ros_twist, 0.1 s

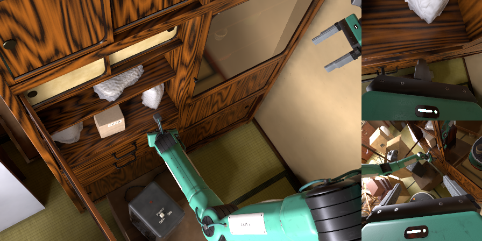R 503 10 638, -3 75 -66, 92 -24 -31, 110. L 605 439 88, 58 -7 -81, -11 -99 1, 0. Camera 35 669 1581, 36 -20 -91, -30 -95 9

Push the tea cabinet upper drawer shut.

right_twist: {linear: {x: 0.000, y: 0.000, z: 0.000}, angular: {x: 0.00, y: 0.00, z: 0.00}}
right_gripper: {position: 0.110}
left_twist: {linear: {x: 0.029, y: 0.000, z: -0.001}, angular: {x: 0.00, y: 0.00, z: 0.00}}
left_gripper: {position: 0.000}
